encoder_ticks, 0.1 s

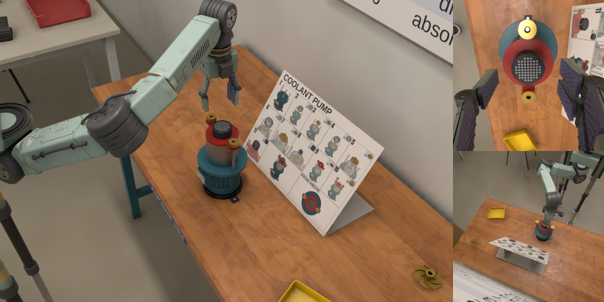R joints 49 118 -80 81 -63 103 -58, 751 -22 1060, 0 0 -100, 99 12 0, 70. Torso joints 613. Base. Camera 390 -959 1809, 28 68 -68, 93 -38 0
2600,3394,1142,2972,1331,3225,1384,70,613,0,0,2048

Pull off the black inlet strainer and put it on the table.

2612,3381,1142,2986,1324,3213,1377,66,613,0,0,2048
